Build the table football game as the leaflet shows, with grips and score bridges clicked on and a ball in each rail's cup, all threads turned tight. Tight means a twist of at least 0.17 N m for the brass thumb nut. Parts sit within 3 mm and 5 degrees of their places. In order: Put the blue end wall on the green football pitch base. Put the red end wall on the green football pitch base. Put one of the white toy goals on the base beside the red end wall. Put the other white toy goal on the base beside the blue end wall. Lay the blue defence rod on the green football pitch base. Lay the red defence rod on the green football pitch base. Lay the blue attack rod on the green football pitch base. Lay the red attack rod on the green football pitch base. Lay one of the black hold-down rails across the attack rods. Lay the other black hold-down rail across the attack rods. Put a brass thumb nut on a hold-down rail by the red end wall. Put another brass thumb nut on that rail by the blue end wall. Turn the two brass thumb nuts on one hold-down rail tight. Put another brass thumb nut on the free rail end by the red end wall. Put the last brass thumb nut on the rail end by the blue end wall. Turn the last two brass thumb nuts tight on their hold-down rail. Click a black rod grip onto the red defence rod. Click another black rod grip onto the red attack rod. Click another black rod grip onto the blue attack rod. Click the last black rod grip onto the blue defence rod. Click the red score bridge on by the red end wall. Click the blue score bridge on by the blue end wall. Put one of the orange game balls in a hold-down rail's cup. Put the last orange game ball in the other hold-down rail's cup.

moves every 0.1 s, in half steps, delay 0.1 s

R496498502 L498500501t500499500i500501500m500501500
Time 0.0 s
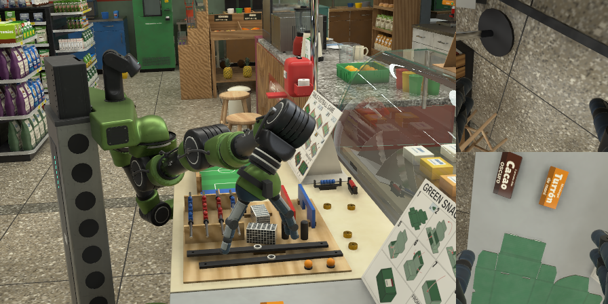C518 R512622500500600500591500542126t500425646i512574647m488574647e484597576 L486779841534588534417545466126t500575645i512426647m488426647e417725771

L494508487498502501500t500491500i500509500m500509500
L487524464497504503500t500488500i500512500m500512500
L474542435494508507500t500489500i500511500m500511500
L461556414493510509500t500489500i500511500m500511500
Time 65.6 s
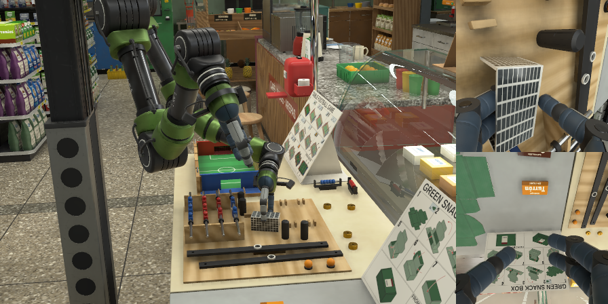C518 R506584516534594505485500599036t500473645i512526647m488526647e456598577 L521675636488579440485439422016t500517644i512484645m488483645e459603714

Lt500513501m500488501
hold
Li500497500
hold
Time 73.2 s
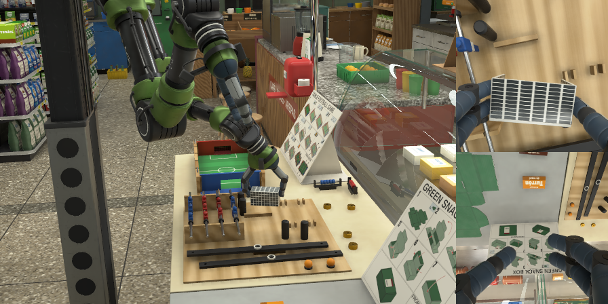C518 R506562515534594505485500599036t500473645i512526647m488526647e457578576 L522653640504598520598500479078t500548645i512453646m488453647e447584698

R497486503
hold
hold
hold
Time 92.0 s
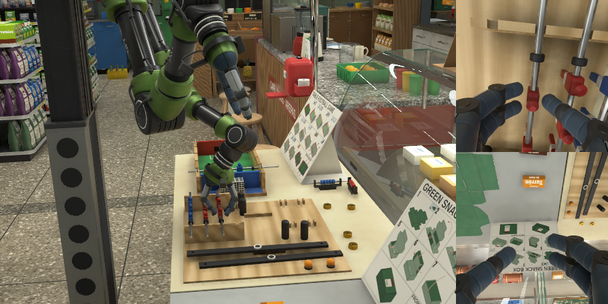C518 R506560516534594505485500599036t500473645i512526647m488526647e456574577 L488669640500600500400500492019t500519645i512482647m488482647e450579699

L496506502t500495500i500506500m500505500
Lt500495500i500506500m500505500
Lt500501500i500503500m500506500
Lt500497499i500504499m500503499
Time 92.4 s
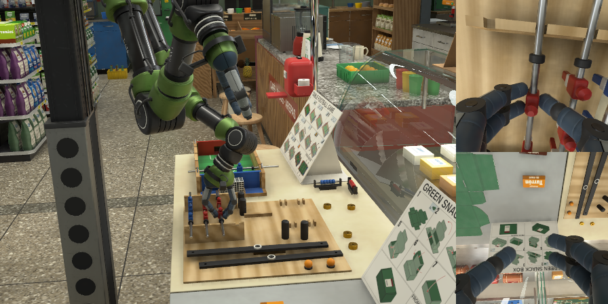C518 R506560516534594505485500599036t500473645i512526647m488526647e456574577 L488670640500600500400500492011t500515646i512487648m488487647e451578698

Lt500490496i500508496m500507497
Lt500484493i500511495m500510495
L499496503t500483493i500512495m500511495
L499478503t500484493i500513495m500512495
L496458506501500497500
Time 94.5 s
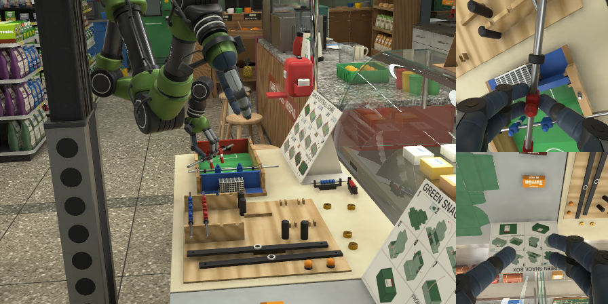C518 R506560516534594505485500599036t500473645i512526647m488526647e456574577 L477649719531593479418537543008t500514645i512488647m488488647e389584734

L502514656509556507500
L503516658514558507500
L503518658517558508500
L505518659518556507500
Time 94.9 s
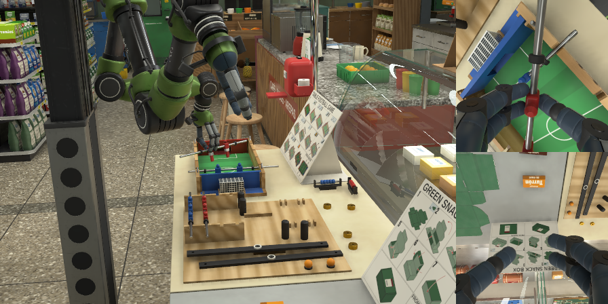C518 R506560515534594505485500599036t500473645i512526647m488526647e456574577 L478651745519595473436532570008t500514645i512488647m488488647e396586723

L505520659520554507500
L506522654522552506500
L505526648524550505500
L504526640524544505500
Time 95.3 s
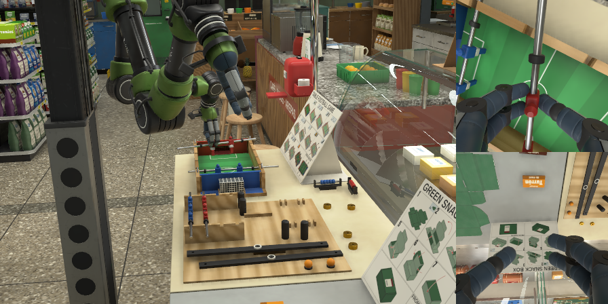C518 R506560516534594505485500599036t500473645i512526647m488526647e456574577 L478654773507597479462522590008t500514645i512488647m488488647e409588723

L502526621520536502500
L501526602518528501500
L498528575515522500500
L496526552511516500500
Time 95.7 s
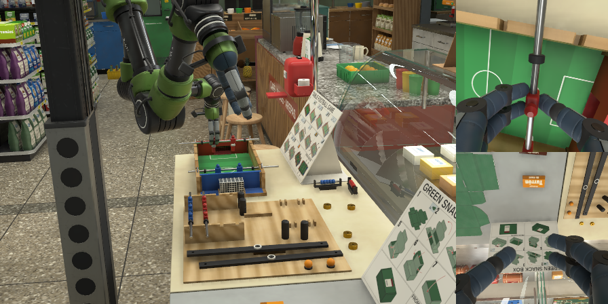C518 R506560516534594505485500599036t500473645i512526647m488526647e456574577 L479659795501599489484511598008t500514645i512488647m488488647e417589727

L497518529
L499508513504504498500
hold
L498500501
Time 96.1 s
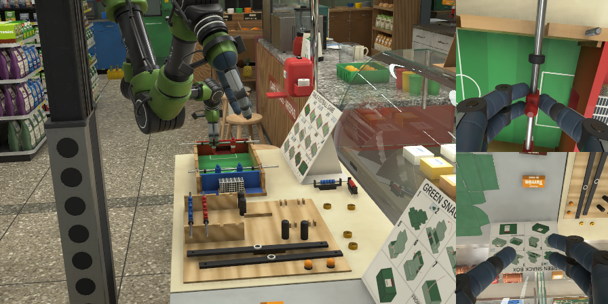C518 R506560516534594505485500599036t500473645i512526647m488526647e456574577 L479663802500600493491507599008t500514645i512488647m488488647e419589729

hold
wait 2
L498500501
L498502501
hold
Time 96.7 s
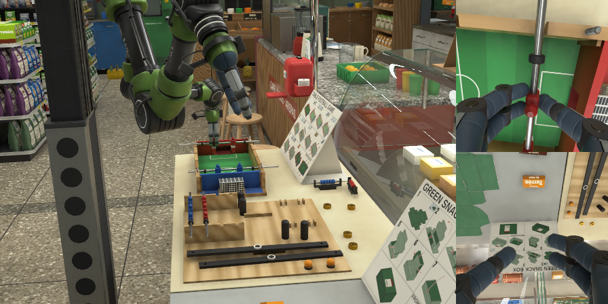C518 R506560516534594505485500599036t500473645i512526647m488526647e456574577 L479663802501600494491506599008t500514645i512488647m488488647e419589729

hold
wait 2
L496502502498500496500
L495506504496502495500
L495510504t500486494i500514494
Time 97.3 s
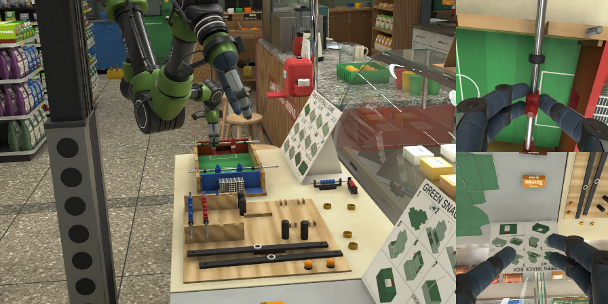C518 R506560516534594505485500599036t500473645i512526647m488526647e456574577 L479663802502600494492507599008t500514645i512488647m488488647e419589729

L497512503
L498512501
L498510501
L498510501
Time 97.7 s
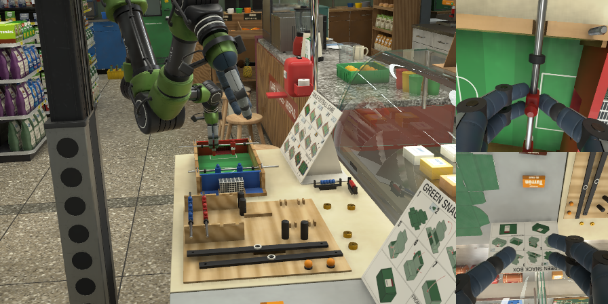C518 R506560516534594505485500599036t500473645i512526647m488526647e456574577 L478665802502600492492508599008t500514645i512488647m488488647e419589729

L498510501
L498510501
L498510501
hold
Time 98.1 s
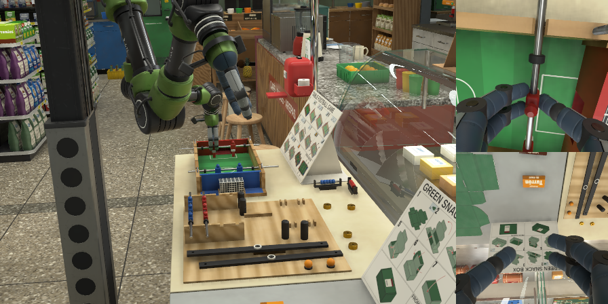C518 R506560516534594505485500599036t500473645i512526647m488526647e456574577 L478667802502600492492508599008t500514645i512488647m488488647e419589729

hold
hold
Lt500489496i500510496m500510496
Lt500496499i500504499m500503499
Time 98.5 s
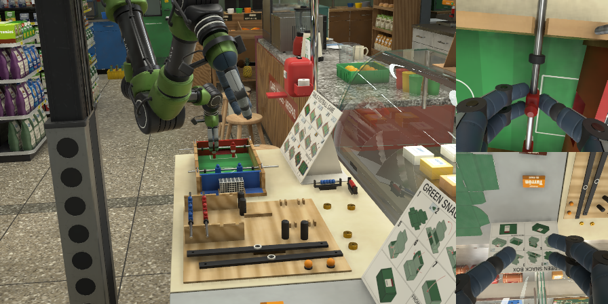C518 R506560516534594505485500599036t500473645i512526647m488526647e456574577 L478668802502600492492508599008t500514645i512488647m488488647e420589729

Lt500501500i500499500m500499500
Lt500502500i500498500m500498500
Lt500503500i500497500m500497500
Lt500504500i500496500m500496500
Lt500505500i500494500m500494500
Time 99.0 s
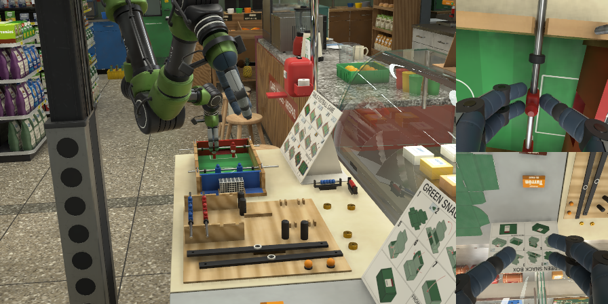C518 R506560516534594505485500599036t500473645i512526647m488526647e456574577 L478668802503600492492508599014t500517645i512486647m488485647e420589729

Lt500503500
hold
hold
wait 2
L497490503
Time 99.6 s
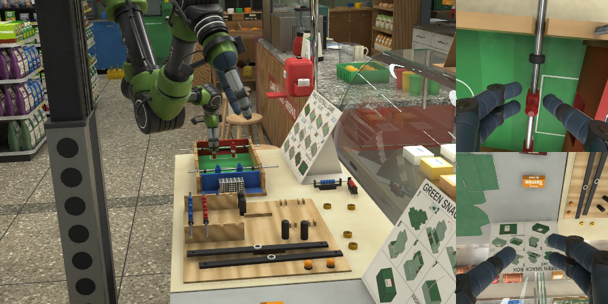C518 R506560516534594505485500599036t500473645i512526647m488526647e456574577 L478668802503600492492508599023t500521645i512480647m488480647e420589729

L497480503
L497470503499498498500
L498466501497496499500t500499500i500501499m500501499
L498464494498490501500
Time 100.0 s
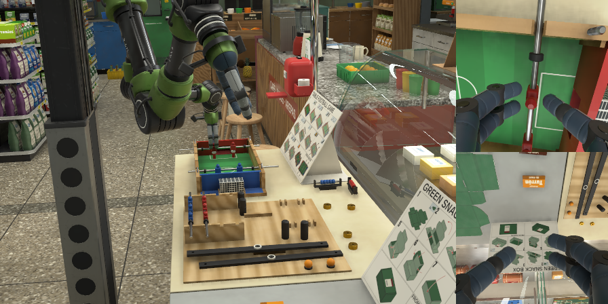C518 R506560516534594505485500599036t500473645i512526647m488526647e456574577 L478664802503600492492508599023t500521645i512480647m488480647e419589729

L499464487496486502500m500501500
L499466478496482500500
L501468471494478501500
L501472462492476501500
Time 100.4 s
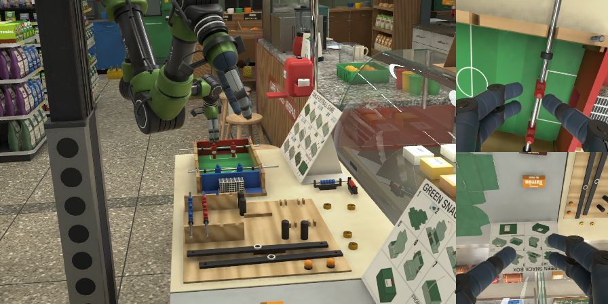C518 R506560516534594505485500599036t500473645i512526647m488526647e456574577 L478658799504599490483510598021t500520645i512481646m488481647e418589728

L501476458491474499500
L499480452491474499500
L497484447491472499500
L495486443491472499500
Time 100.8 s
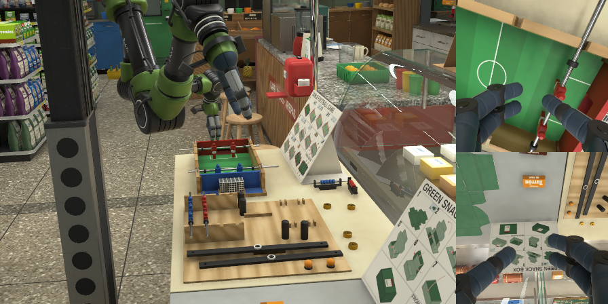C518 R506560516534594505485500599036t500473645i512526647m488526647e456574577 L479654791506599487468515593021t500520645i512481646m488481647e416589727

L496488441490472498500
L496490436490472498500
L496494434490472498500
L494496431490472498500
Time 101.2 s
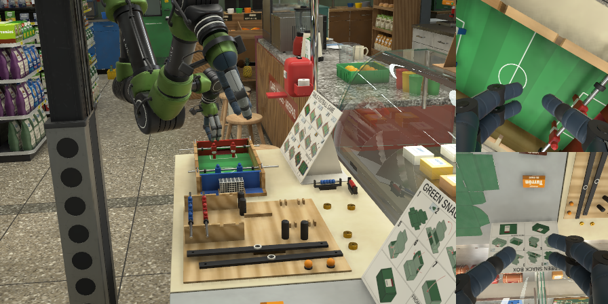C518 R506560516534594505485500599036t500473645i512526647m488526647e456574577 L479652780510598483452519585021t500520645i512481646m488481647e413589724

L493496429489472496500
L493498424491472495500
L492500421492472497500
L491500419492472497500
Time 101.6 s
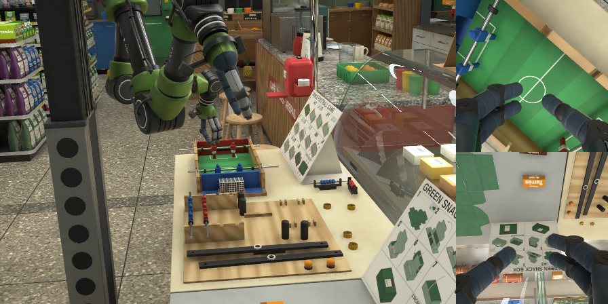C518 R506560516534594505485500599036t500473645i512526647m488526647e456574577 L478651766515597481438525575021t500520645i512481646m488481647e407588722

L490502415492472497500
L489502413494472496500
L490504411494472496500
L488506407494472496500
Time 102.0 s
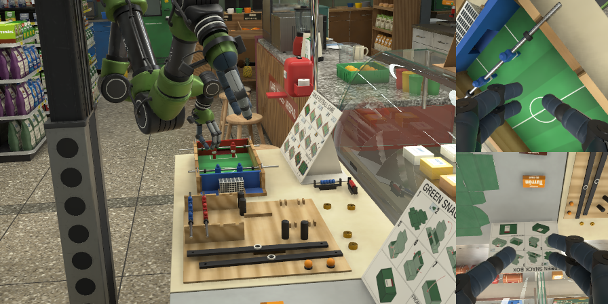C518 R506560516534594505485500599036t500473645i512526647m488526647e456574577 L477651751520596481426528562021t500520645i512481646m488481647e399586722

L487506405494472496500
L486508402494472496500
L486508397494474496500
L485508395495474498500
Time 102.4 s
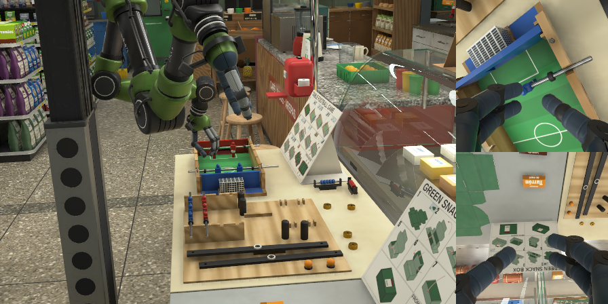C518 R506560515534594505485500599036t500473645i512526647m488526647e456574577 L476653733526595483417531547021t500520645i512481646m488481647e391584727

L484508393496474500500
L485510389496472502500
L485510384498474501500
L484510383499474503500
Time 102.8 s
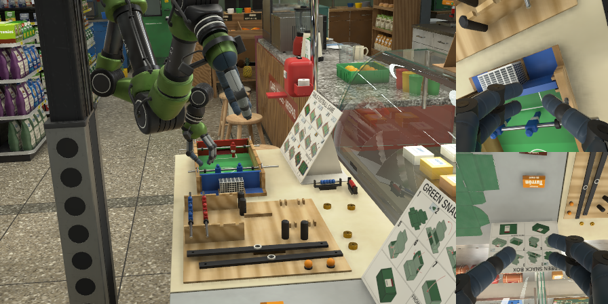C518 R506560516534594505485500599036t500473645i512526647m488526647e456574577 L474654714529595487411531532021t500520645i512481646m488481647e390584737

L481508380498474505500
L481508375499474507500
L482508373498474510500
L480508369498476512500
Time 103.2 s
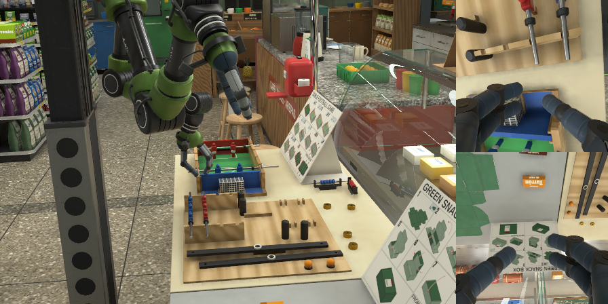C518 R506560516534594505485500599036t500473645i512526647m488526647e456574577 L471656692528596493406529518021t500520645i512481646m488481647e401586743

L480506367500476515500
L479506365501478522500
L480504367500478526500
L483504379501480528500
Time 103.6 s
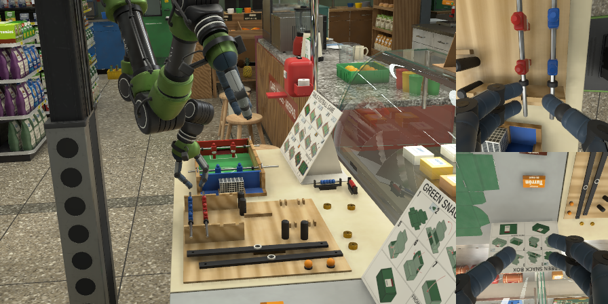C518 R506560516534594505485500599036t500473645i512526647m488526647e456574577 L467658669519598498402519503021t500520645i512481646m488481647e416589736

L486504397498484527500
L491510423499488522500
L495516448497490519500
L497512473
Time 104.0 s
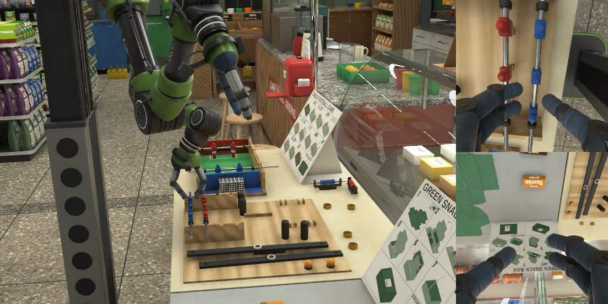C518 R506560515534594505485500599036t500473645i512526647m488526647e456574577 L465659651504600500400504494021t500520645i512481646m488481647e427588721

L498506490
hold
hold
L498500501500500500500
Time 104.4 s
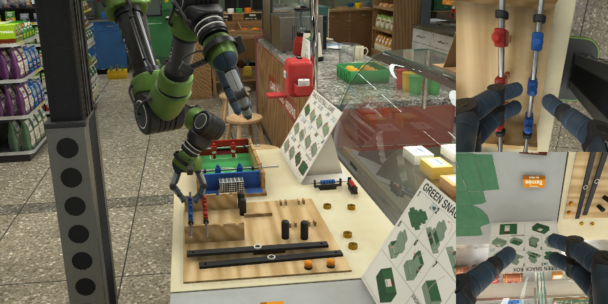C518 R506560516534594505485500599036t500473645i512526647m488526647e456574577 L465661649500600500400500492021t500520645i512481646m488481647e430588718

hold
hold
L498510501
L498524501
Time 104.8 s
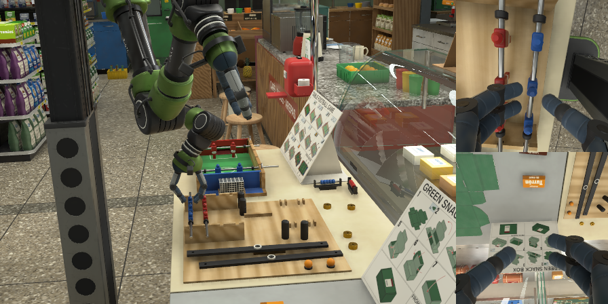C518 R506560515534594505485500599036t500473645i512526647m488526647e456574577 L465661649500600500400500492021t500520645i512481646m488481647e430588718

L498536501
L499538503t500496500i500503500m500504500
L499532503500500500500t500495500i500504500m500505500
L499524503t500495500m500505500
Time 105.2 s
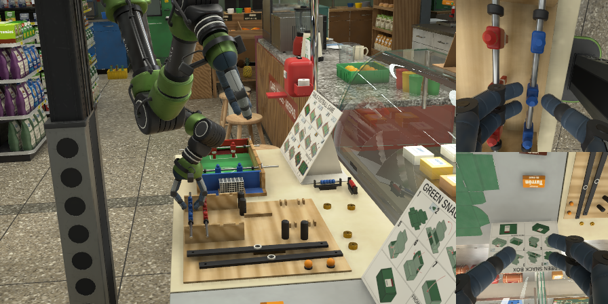C518 R506560516534594505485500599036t500473645i512526647m488526647e456574577 L465667649500600500400500492018t500518645i512482646m488483647e431587716

L498514501t500495500i500504500m500505500
Lt500495500i500504500m500505500
Lt500501500i500504501m500501500
Lt500497499i500501500m500503499
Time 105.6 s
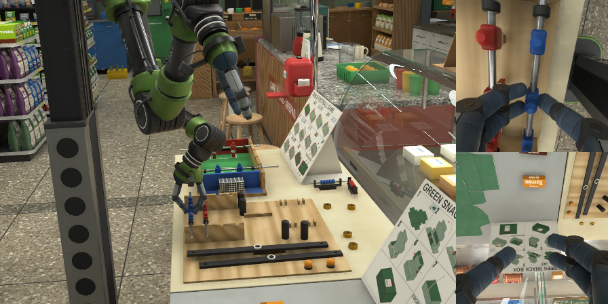C518 R506560516534594505485500599036t500473645i512526647m488526647e456574577 L465669649500600500400500492011t500514646i512486647m488486647e432587715

Lt500490496i500505498m500508497
Lt500484493i500510495m500512495
Lt500484492i500511495m500514494
L499496503t500484493i500512495
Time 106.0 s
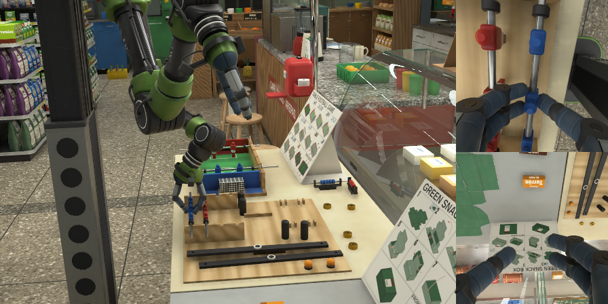C518 R506560516534594505485500599036t500473645i512526647m488526647e456574577 L465670649500600500400500492008t500513645i512487646m488487647e432587715

L499478503m500514494
L499456507500496500500t500485494
L500430524499486498500
L502414549499474498500
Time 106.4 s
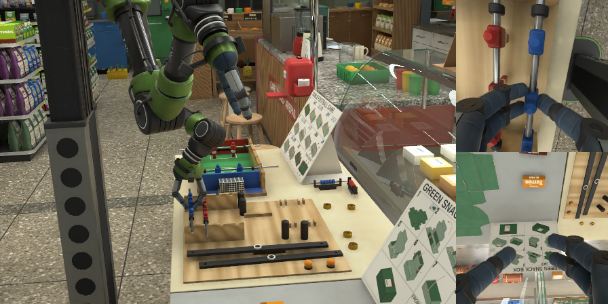C518 R506560515534594505485500599036t500473645i512526647m488526647e456574577 L465665649500600500400500491008t500513645i512487646m488487647e431587716

L506408585498460496500
L513414612498446496500
L519428629498438496500
L523444634501434497500
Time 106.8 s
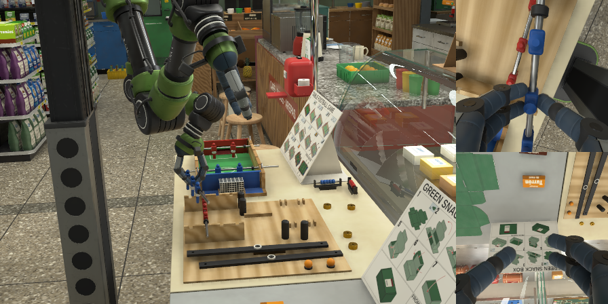C518 R506560516534594505485500599036t500473645i512526647m488526647e456574577 L467649664502600499406502465008t500512645i512487646m488487647e422589729

L529460638501432497500
L532472639503430497500
L534484644503432497500
L536492648503432497500
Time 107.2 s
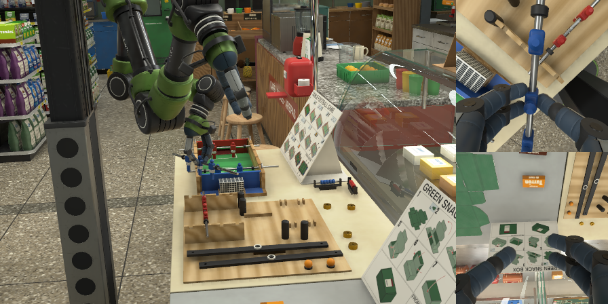C518 R506560516534594505485500599036t500473645i512526647m488526647e456574577 L472642688504600500429502430008t500513645i512487646m488487647e406588738

L537500652503434497500
L536506654506436498500
L536514654506442498500
L536520654506446498500
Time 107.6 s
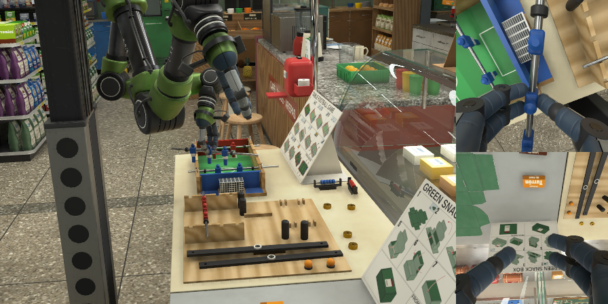C518 R506560516534594505485500599036t500473645i512526647m488526647e456574577 L479642715504600502461504408008t500513645i512487646m488487647e397586731

L536526654504450498500
L534530653504454500500
L532536654503460501500
L529540653503466503500
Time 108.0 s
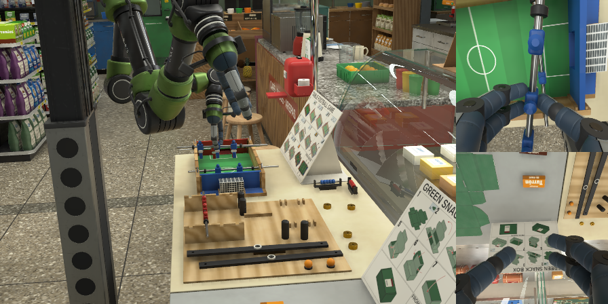C518 R506560515534594505485500599036t500473645i512526647m488526647e456574577 L485647742503600504491505401008t500513645i512487646m488487647e404587724

L525542648503474501500
L522544636503480501500
L515544620503488501500
L511542600
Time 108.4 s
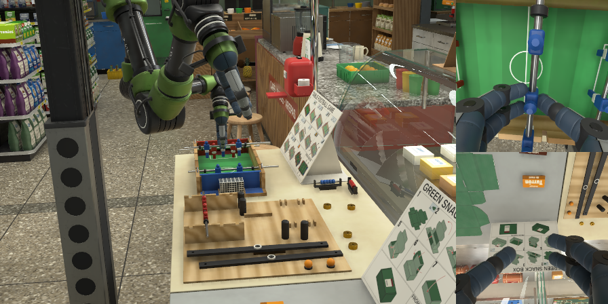C518 R506560516534594505485500599036t500473645i512526647m488526647e456574577 L489655767501600505506505400008t500513645i512487646m488487647e418589728

L506538574503496501500
L502532549
L500520526
L498508512i500513494
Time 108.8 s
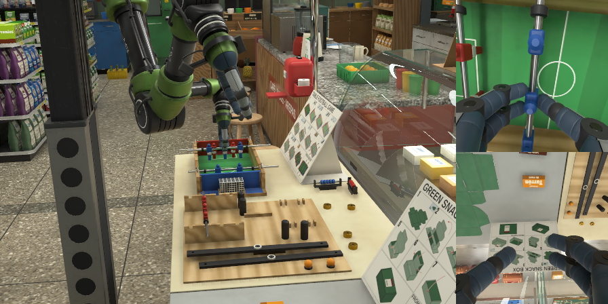C518 R506560516534594505485500599036t500473645i512526647m488526647e456574577 L490661780500600506509506401008t500513645i512487646m488487647e426589736

hold
hold
hold
L498502501501502502500
L498506501
